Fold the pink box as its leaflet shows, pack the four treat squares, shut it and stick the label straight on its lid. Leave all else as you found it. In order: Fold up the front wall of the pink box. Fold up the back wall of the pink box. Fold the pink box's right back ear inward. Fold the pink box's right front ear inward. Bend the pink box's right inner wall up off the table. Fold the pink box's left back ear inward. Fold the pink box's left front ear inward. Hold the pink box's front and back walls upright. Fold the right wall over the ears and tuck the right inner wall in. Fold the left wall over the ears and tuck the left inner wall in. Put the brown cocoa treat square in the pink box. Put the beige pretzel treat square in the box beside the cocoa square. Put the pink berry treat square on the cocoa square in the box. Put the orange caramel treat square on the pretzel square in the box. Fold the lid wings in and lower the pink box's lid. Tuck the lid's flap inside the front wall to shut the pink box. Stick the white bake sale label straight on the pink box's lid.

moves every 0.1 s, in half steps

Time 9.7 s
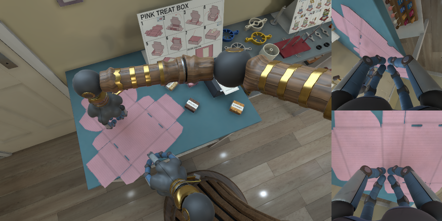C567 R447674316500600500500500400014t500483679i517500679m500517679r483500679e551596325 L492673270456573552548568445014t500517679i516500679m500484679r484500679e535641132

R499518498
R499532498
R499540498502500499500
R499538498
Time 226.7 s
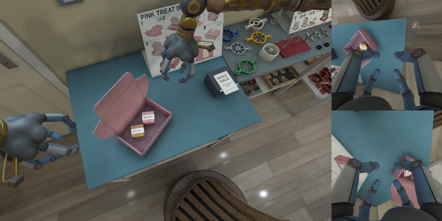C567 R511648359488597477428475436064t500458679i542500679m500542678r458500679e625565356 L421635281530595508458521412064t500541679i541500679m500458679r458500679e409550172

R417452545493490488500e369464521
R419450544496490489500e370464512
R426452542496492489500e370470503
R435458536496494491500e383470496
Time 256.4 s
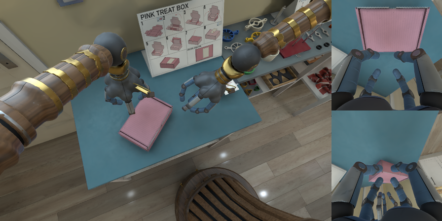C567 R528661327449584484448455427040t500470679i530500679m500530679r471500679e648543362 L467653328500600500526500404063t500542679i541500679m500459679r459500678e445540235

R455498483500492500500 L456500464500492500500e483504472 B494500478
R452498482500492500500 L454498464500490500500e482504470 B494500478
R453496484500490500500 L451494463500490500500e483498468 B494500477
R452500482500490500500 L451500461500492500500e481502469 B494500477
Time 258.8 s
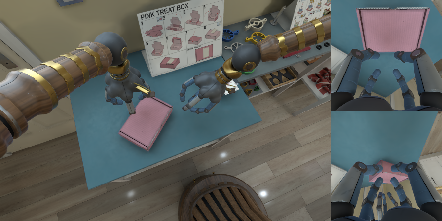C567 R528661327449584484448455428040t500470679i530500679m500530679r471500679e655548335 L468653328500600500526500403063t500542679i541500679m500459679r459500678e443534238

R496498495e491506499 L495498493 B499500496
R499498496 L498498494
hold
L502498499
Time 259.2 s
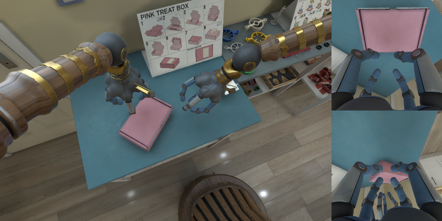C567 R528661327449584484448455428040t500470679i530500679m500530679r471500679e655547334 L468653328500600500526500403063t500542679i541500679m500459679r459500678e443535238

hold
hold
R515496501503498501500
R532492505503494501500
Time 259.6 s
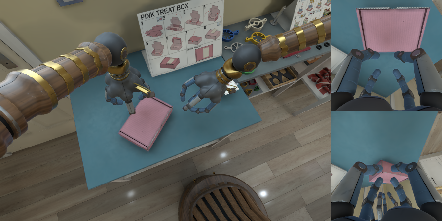C567 R529661327449584484448455427040t500470679i530500679m500530679r471500679e656547334 L467653328500600500526500403063t500542679i541500679m500459679r459500678e443534238

R556488512505490502500e551508499
R578486519507486502500e574504497
R593482524508482503500e590504493
R600480526508480503500e596504488
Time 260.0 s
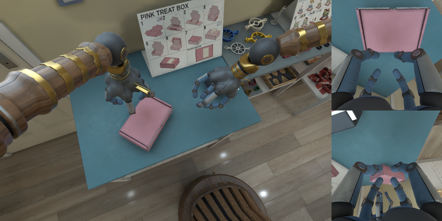C567 R545658331449584483457458420040t500470679i530500679m500530679r471500679e671546334 L468653328500600500526500403063t500542679i541500679m500459679r459500678e443535238

R603480527510480503500e599502483
R602480525510480503500e593506479
R604482524510480503500e595504474
R601484523514482503500e592498471
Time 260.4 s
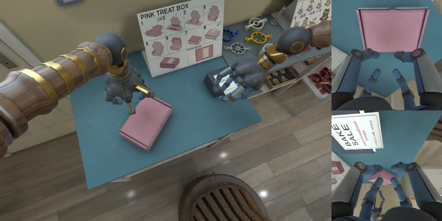C567 R567654337450585483470464412040t500470679i530500679m500530679r471500679e693544329 L468653328500600500526500403063t500542679i541500679m500459679r459500678e443535238

R591484518527488503500e573472474
R579486510537494503500e555440481
R552490501536500503500
R527496492527504503500
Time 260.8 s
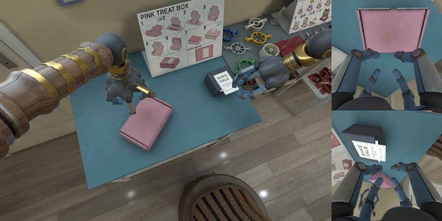C567 R584651340448585500476485404040t500470679i530500679m500530679r471500679e707534324 L468653328500600500526500403063t500542679i541500679m500459679r459500678e443535238

R513494490523504504500e536530482 Le503506507
R515498494525504503500e555568470
R515500494529506504500e556594461
R512498491532508505500e551606454
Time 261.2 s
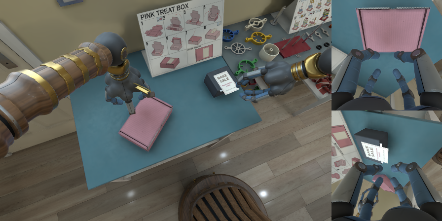C567 R587651340447583518473503404040t500470679i530500679m500530679r471500679e718546317 L468653328500600500526500403063t500542679i541500679m500459679r459500678e443535238

R509498490534510504500
R507500491538512504500
R505502490543512507500
R504504488545514506500
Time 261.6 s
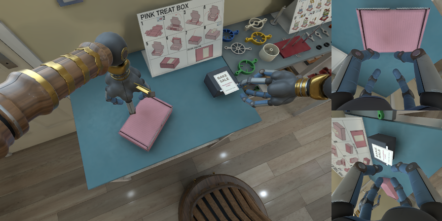C567 R588650339446572544465528411040t500470679i530500679m500530679r471500679e727572304 L468653328500600500526500403063t500542679i541500679m500459679r459500678e443535238

R506504487547514505500
R506504487545514506500
R506504487539512506500
R503504490529508504500
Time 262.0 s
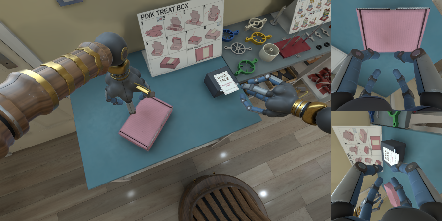C567 R589650338449552569455552427040t500470679i530500679m500530679r471500679e728596287 L468653328500600500526500403063t500542679i541500679m500459679r459500678e443535238

R502504495516504502500
R501502497
hold
hold
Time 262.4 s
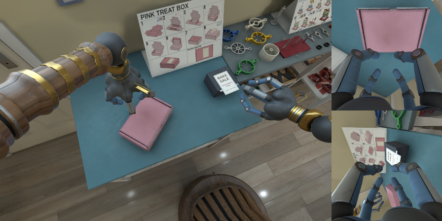C567 R589650338450546573453556432040t500470679i530500679m500530679r471500679e728600283 L468653328500600500526500403063t500542679i541500679m500459679r459500678e443535238

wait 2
R504498499
hold
R504500499
hold
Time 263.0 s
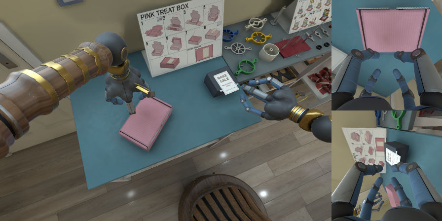C567 R590650338450546573453556432040t500470679i530500679m500530679r471500679e728600283 L468653328500600500526500403063t500542679i541500679m500459679r459500678e443535238

hold
R501510502508500503500
R497522503516500507500
R497538503523500510500
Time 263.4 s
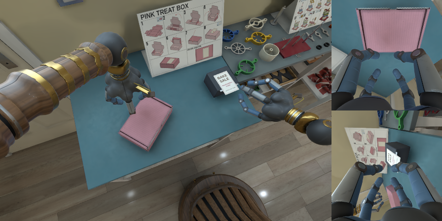C567 R589653339448539576451560436040t500470679i530500679m500530679r471500679e728604279 L468653328500600500526500403063t500542679i541500679m500459679r459500678e443535238

R495546504528500513500
R493552505531498514500e479570423
R493552505533498513500
R494554507533498513500
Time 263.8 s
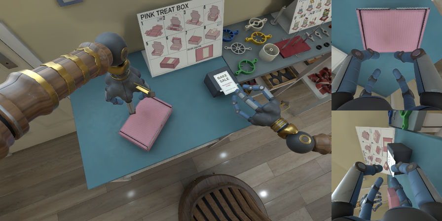C567 R588664341445515582446568451040t500470679i530500679m500530679r471500679e724618263 L468653328500600500526500403063t500542679i541500679m500459679r459500678e443535238

R492552507529498514500
R486538514521498511500
R482520520513500506500
R485506521e472516505
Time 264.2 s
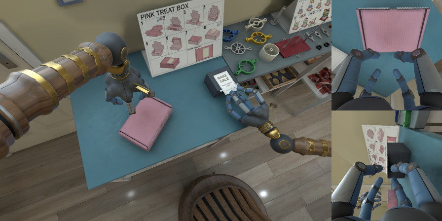C567 R584671345444500583441571461040t500470679i530500679m500530679r471500679e715625260 L468653328500600500526500403063t500542679i541500679m500459679r459500678e443535238

R489500517502500499500e484510502
hold
R501496502
hold
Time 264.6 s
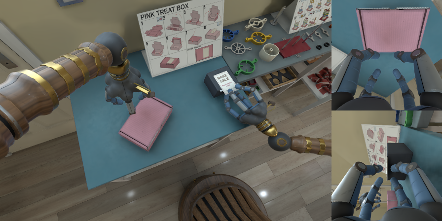C567 R583671346444500583442571461040t500470679i530500679m500530679r471500679e713627260 L468653328500600500526500403063t500542679i541500679m500459679r459500678e443535238

R502498499t500502500i498500500m500497500r503500500
Rt500505500i495500500m500495500r505500500
Rm500495500r506500500
Rt500505500i495500500m500495500r506500500
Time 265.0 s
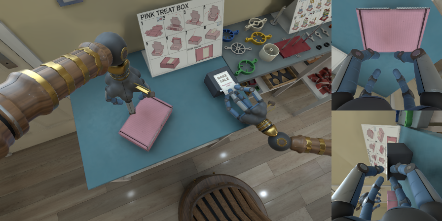C567 R583671346444500583442571461030t500475679i526500679m500525679r476500679e713627260 L468653328500600500526500403063t500542679i541500679m500459679r459500678e443535238

Rt500505500i495500500m500495500r506500500
Rt500505500i495500500m500494500r506500500
Rt500505500i495500500m500494500r506500499
Rt500505500i495500500m500494500r506500499
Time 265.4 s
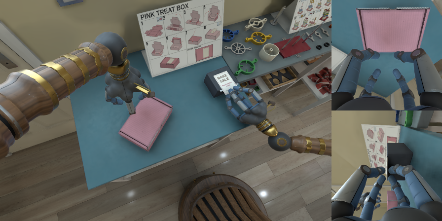C567 R583671346444500583442571461018t500481679i520500679m500519679r483500679e713627260 L468653328500600500526500403063t500542679i541500679m500459679r459500678e443535238

Rt500505500i495500500m500494500r506500500
Rt500505500i494500500m500494499r505500500
Rt500505500i494500500m500494499r505500500
Rt500505500i494500500m500494500r506500500
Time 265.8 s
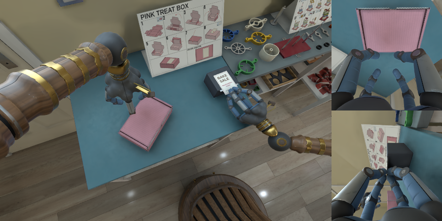C567 R583671346444500583442571461006t500487679i514500680m500513679r487500680e713627260 L468653328500600500526500403063t500542679i541500679m500459679r459500678e443535238

Rt500505500i494500500m500494500r501500500
Rt500500499i493500499m500498499
Rt500505497i494500496m500493496r508500496
Rt500509495i488500492m500487492r516500492
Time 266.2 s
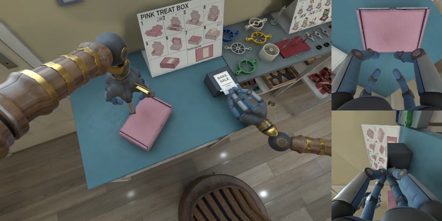C567 R583671346444500583442571461004t500488679i511500680m500512680r488500680e713626260 L468653328500600500526500403063t500542679i541500679m500459679r459500678e443535238

Rt500511494i485500490m501484490r519500490
Rm500484491r517500490
Ri487500492m500486492r515500491
hold
hold
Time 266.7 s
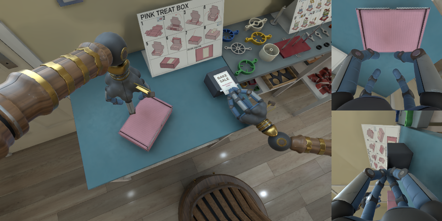C567 R583671346444500583442571461002t500489679i511500679m500511679r489500680e713627260 L468653328500600500526500403063t500542679i541500679m500459679r459500678e443535238

R502490499495500498500
R502482499490500495500
R502474499487500494500i486500492m499485491r516500491
R502466499487500494500i487500493m499486492
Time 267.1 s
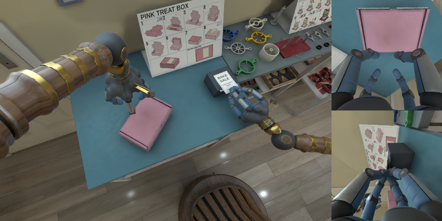C567 R583668347444507583444570456002t500489679i511500679m500511679r489500680e716625260 L468653328500600500526500403063t500542679i541500679m500459679r459500678e443535238

R502446499487500494500i487500492m499485491
R499428496490500495500i488500493m499486492
R485426478490500495500e509482524
R467436459492500497500
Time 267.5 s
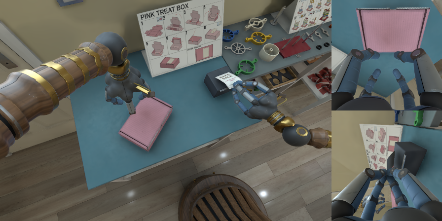C567 R582655345445517582446568450002t500489679i511500679m500511679r489500680e720620264 L468653328500600500526500403063t500542679i541500679m500459679r459500678e443535238

R443460453495498498500t500510494i487500492m499485491
R422486464497496499500i488500493m499486492
R408498489500494500500e423538517
R405500515501492502500r516499491
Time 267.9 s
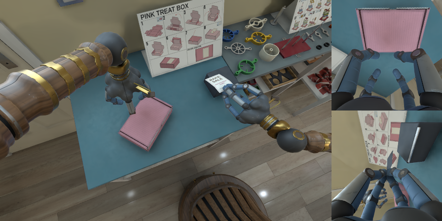C567 R566650338443520580449567447002t500489679i511500679m500511679r489500680e709625269 L468653328500600500526500403063t500542679i541500679m500459679r459500678e443535238

R405500526500492500500t500511494i487500493m499484491r517499490
R408500527500492500500t500512493i485500491m499482489r519499488
R408500527500492500500t500513492i483500490m499481488r521499487
R406500530500492500500
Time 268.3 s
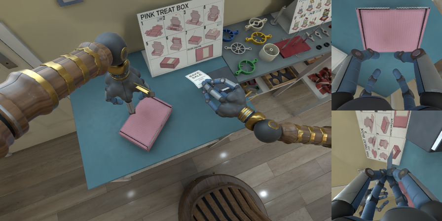C567 R544650345438520576452567444002t500489679i511500679m500511679r489500680e691630275 L468653328500600500526500403063t500542679i541500679m500459679r459500678e443535238

R406498528500490500500
R408498527500490500500
R407500519500488500500
R406500506500486500500
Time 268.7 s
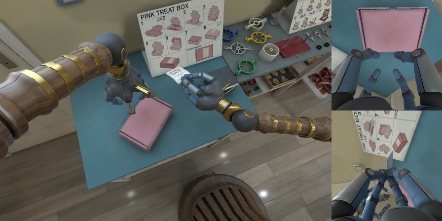C567 R523651350433521571457567440001t500489679i511500679m500511679r490500680e673630283 L467653328500600500526500403063t500542679i541500679m500459679r459500678e443535238

R414500482498480501500
R424500454497476499500
R444502432499472498500
R457504418499470498500t500514491i484501490m498481488
